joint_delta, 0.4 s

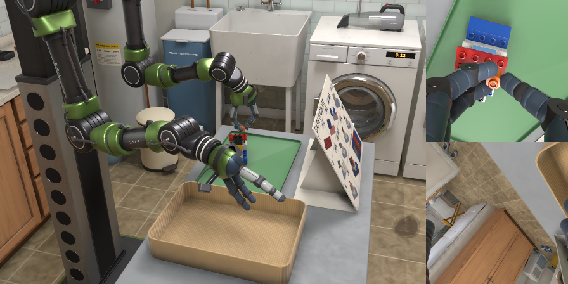R joints 18 6 105 -4 -29 -153, 676 -381 1058, 72 1 -69, -59 53 -60, 126, tips 0 -75 146, 12 74 147, -12 74 147. L joints -8 -8 115 -22 -74 -145, 463 206 916, -1 0 -100, 89 45 -1, 3, tips 0 11 145, 12 -8 146, -12 -12 146. Torso joints 712. Base. Camera 871 -1201 1676, -30 82 -49, 94 33 -3

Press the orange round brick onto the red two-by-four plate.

R500500499499501501500t500500500i500500500m500500500 L516470519554546410497t500491496i500505498m500509497 B500500500
